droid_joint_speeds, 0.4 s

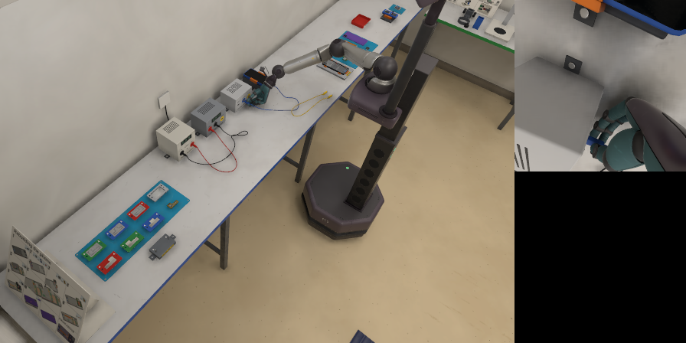R joints 24 107 73 67 121 -31 -54, 653 290 48, 29 95 -9, -6 -7 -100, 3, tips 14 38 124, 24 56 125, 6 57 125, -10 43 56, -22 42 51. Torso joints 836. Base. Camera -261 1720 1612, 30 -53 -79, -82 -57 8

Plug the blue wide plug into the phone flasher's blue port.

[0.00, 0.01, 0.01, -0.02, 0.00, -0.01, -0.02, 1.00, 0.001, 0.011, -0.007, -0.001, -0.007, -0.006, 0.000, -0.005, -0.004, 0.000, 0.000, 0.000, 0.000, 0.000, 0.000, 0.000, 0.000, 0.000, 0.000]
